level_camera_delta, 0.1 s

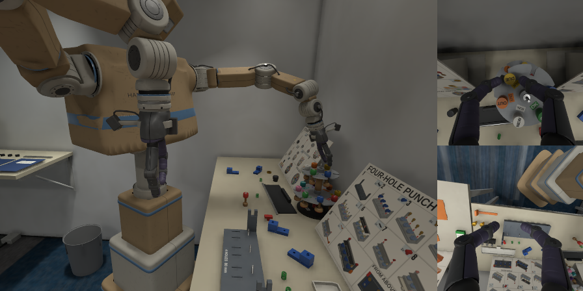R -117 194 428, 0 100 0, -3 0 100, 38, tips 0 -27 146, 0 27 147. L 454 298 903, 39 92 -3, -6 0 -100, 29, tips 0 23 146, 0 -23 146. Base. Camera 1291, 0 26 97, 100 -1 0

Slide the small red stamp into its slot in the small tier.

R500500500500500500501i500501500 L488453500500497504508t500505500i500496500 B500500500
